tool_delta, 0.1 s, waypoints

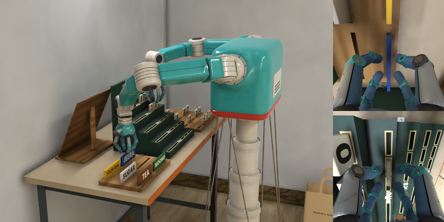R -63 640 2321, 0 100 0, 40 0 -92, 32, tips 0 -23 123, 23 0 123, 0 23 123, -24 0 124. L -184 760 1933, 0 100 0, -92 0 -39, 33, tips 0 23 123, 23 0 123, 0 -23 123, -23 0 123. Base. Camera 1618, 0 29 96, 100 1 0

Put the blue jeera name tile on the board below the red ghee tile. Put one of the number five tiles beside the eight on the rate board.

R536475486500499499501t500500500i500500500m500500500r499500499 L499500500501501501501i501500500m500500500r499500500 B501500500
